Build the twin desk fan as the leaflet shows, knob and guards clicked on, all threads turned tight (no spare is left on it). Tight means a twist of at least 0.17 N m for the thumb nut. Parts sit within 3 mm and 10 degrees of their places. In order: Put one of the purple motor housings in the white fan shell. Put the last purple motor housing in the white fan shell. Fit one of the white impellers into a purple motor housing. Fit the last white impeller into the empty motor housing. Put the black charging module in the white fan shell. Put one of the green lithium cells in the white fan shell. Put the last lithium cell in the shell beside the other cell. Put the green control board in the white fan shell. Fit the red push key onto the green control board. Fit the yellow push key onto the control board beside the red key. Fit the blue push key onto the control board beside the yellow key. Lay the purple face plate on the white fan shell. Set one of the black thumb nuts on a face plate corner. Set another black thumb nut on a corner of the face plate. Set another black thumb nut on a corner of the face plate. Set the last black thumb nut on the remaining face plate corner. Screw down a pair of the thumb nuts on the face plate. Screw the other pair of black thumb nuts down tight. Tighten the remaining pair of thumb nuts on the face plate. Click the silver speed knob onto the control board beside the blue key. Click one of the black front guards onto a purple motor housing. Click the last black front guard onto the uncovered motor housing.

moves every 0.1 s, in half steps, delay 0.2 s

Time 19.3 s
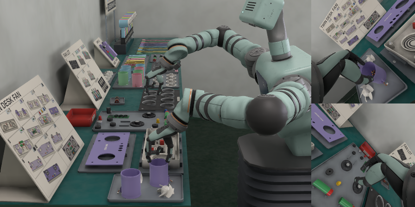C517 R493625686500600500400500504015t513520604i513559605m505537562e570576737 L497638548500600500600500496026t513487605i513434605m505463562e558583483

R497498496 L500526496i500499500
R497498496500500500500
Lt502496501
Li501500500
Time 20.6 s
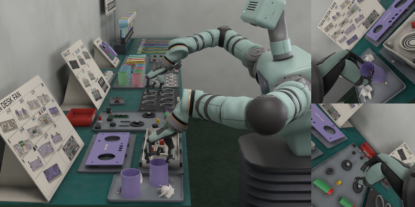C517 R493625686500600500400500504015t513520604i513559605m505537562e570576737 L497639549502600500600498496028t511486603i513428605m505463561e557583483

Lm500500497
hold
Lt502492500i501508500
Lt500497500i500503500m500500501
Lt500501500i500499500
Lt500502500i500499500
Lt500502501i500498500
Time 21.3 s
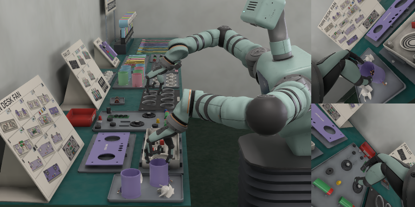C517 R493625686500600500400500504015t513520604i513559605m505537562e570576737 L497639549501600500600499496028t511486603i513428606m505463557e557583483

Lt500503501i500498500
Lt500509502i500494500m500500501
Lt501515502i500494500m500500503
Lt502518502i500497500m500500504
Lt503517501
Lt506513501m500500502
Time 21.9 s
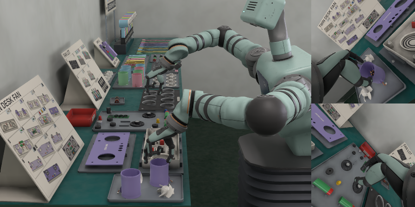C517 R493625686500600500400500504015t513520604i513559605m505537562e570576737 L497639549501600500600499496035t510490603i513422606m505463559e557583483

L503518499t511505501
Lt509496502
Lt507488504
L504500502500498504500t505486504
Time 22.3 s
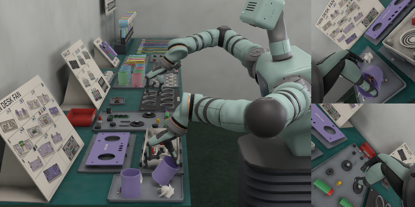C517 R493625685500600500400500504015t513520604i513559605m505537562e570576737 L497642548502600500600498496062t512516601i513421606m505463562e557584483

Lt504482504
L498504499t503479503
Lt503478503
Lt504477502
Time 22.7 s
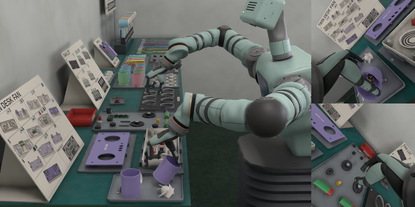C517 R493625686500600500400500504015t513520604i513559605m505537562e570576737 L498641548501600500600499496059t513514602i513421606m505463562e557584483

Lt505477501
Lt506478500
Lt508479500
hold
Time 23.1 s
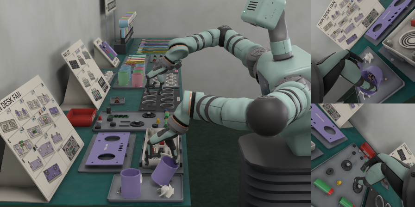C517 R493625686500600500400500504015t513520604i513559605m505537562e570576737 L498640548502600500600498496051t510506604i513421606m505463562e557583483

Lt510482500
Lt511483500
hold
Lt512483500
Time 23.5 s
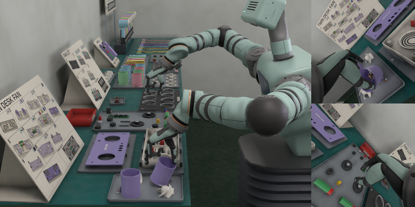C517 R493625686500600500400500504015t513520604i513559605m505537562e570576737 L498639548503600500600497496046t509501604i513421606m505463562e557583483

hold
Lt513482500
Lt513481500
Lt513481500
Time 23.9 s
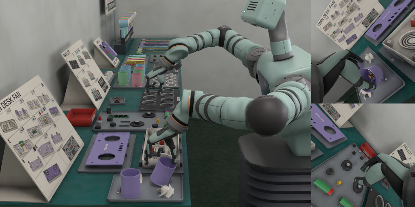C517 R493625686500600500400500504015t513520604i513559605m505537562e570576737 L498639548503600500600497495048t510503604i513421606m505463562e557583483

Lt511480500
hold
L496518500t509479500
L496512500
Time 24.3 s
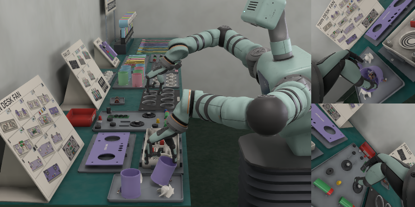C517 R493625686500600500400500504015t513520604i513559605m505537562e570576737 L498639548503600500600497495048t514503604i513421606m505463562e557583483

L496502498t508478500
L498488499
L500474500
L503470499t503494500
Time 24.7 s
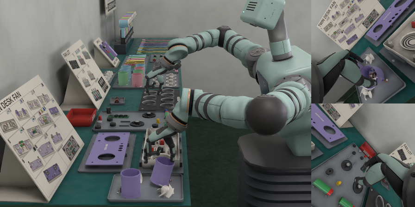C517 R493625686500600500400500504015t513520604i513559605m505537562e570576737 L497638548503600500600497496038t518493605i513421606m505463562e557583483

L504472500t494512501
L504484500t492516501
Lt492515500
hold
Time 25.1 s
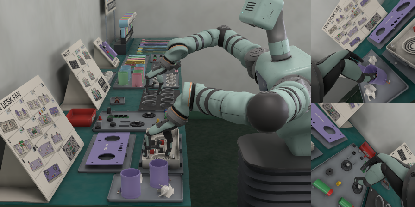C517 R493625686500600500400500504015t513520604i513559605m505537562e571576737 L497633548500600500600500496034t519489605i513421606m505463562e558581483

Lt498504499
hold
hold
L503508495
L501516489
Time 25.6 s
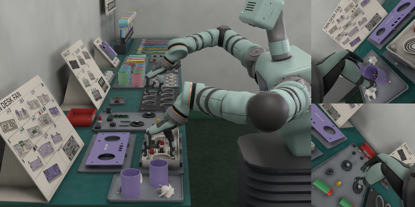C517 R493625686500600500400500504015t513520604i513559605m505537562e571576737 L497633548500600500600500496045t513500605i513421606m505463562e558580483

L502512492
hold
hold
hold
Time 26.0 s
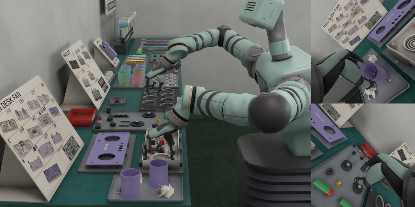C517 R493625686500600500400500504015t513520604i513559605m505537562e571576737 L497635547500600500600500496045t513500604i513421606m505463562e559581482

hold
L502500501
L502504501500502500500
L501514498
L501524498
L503526499
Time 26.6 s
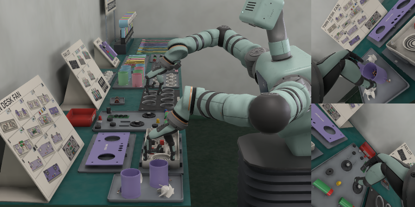C517 R493625686500600500400500504015t513520604i513559605m505537562e571576737 L497636547500600500600500496045t513500604i513421606m505463562e559581482

L502520501
L502510501
L503502499
hold
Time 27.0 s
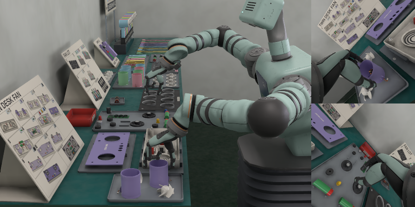C517 R493625686500600500400500504015t513520604i513559605m505537562e571576737 L497642547500600500600500496045t513500604i513421606m505463562e558584482

Lt500497500i500501500
Lt500495500i500504500
Lt500495500
Lt500495500i500503500
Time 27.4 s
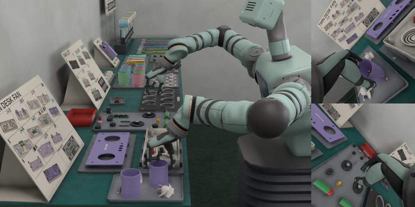C517 R493625686500600500400500504015t513520604i513559605m505537562e571576737 L497642547500600500600500496044t513499604i513422606m505463562e559584482

Lt500496500i500503500
Lt500496500i500503500
Lt500496500i500503500
Lt500501500i500499500
Lt500497500i500504500
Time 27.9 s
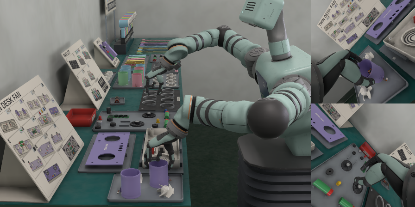C517 R493625686500600500400500504015t513520604i513559605m505537562e571576737 L497642547500600500600500496036t513493604i513426606m505463562e559584482

Lt500492500i500508500m500500497
Lt501489500i501511500
hold
Lt501489499i501511499m500500497
hold
Lm500500497
